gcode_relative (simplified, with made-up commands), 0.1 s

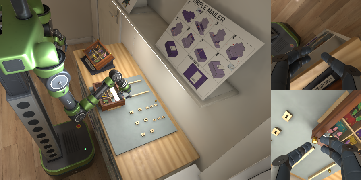R 509 -134 910, 7 9 -99, -76 65 0, 18, tips 0 -18 145, 12 17 147, -12 17 146. L 199 539 907, 0 0 -100, 70 71 0, 22, tips 0 20 145, 12 -19 146, -12 -19 147. Base. Camera 108 -903 1982, 36 56 -75, 90 -42 11

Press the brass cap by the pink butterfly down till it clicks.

T1 G91 G1 X-3.6 Y3.2 Z-1.2 A-1.6 B1.5 C0.2 S18.2
T2 G91 G1 X0.0 Y0.0 Z0.0 A0.0 B0.0 C0.0 S21.4
